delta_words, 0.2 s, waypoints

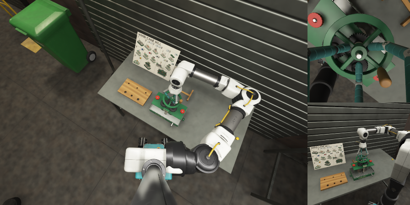R 134 926 389, 1 100 -1, 96 -1 -28, 39, tips 0 -25 198, 23 13 199, -22 14 199. Base. Camera 1150, 0 93 36, 100 0 0

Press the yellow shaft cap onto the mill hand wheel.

R up 1 open 3t500499501i500500500m500500500 B500500500
